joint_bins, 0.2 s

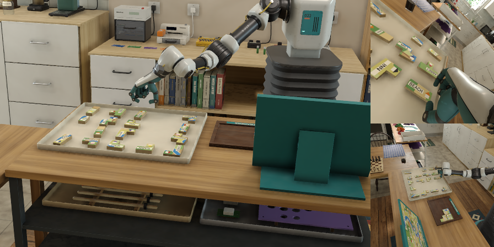R joints 40 43 52 -2 -85 75, 441 -699 53, 0 0 -100, -17 -98 0, 23, tips 17 21 106, 17 74 108, 6 44 74, -10 40 66, -21 39 59. Torso joints 282. Base. Camera 2394 -488 708, -94 -2 -35, -4 100 3

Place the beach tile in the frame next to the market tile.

128 128 129 128 127 128 62 128 128 128 128 128 128 128 128 128 128 128 128 128 128 128 128 128 128 128
